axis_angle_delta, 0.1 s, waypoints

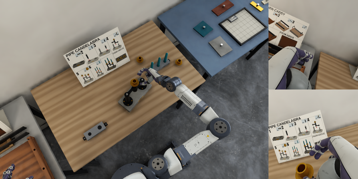R 532 -459 293, 38 70 -61, 89 -46 2, 49, tips 15 15 124, 24 78 125, 6 78 125, -10 41 64, -22 39 57. L 459 342 349, 39 -76 -52, -89 -45 0, 96, tips 15 12 123, 21 -106 124, 4 -106 125, -13 -107 122, -28 -104 102. Base. Camera 138 -144 1435, 30 -20 -93, -59 -81 -2

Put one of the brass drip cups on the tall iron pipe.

right position: -1.3 -2.5 2.2; rotation: 0.79 0.34 0.51 0.4; gripper: 4.9; thumb: 0.0 -0.1 0.0; index: 0.0 0.1 0.0; middle: 0.0 0.0 0.0; ring: 0.0 0.0 0.0; little: 0.0 0.0 0.2
left position: 0.0 0.0 0.1; rotation: -0.83 0.52 -0.20 0.3
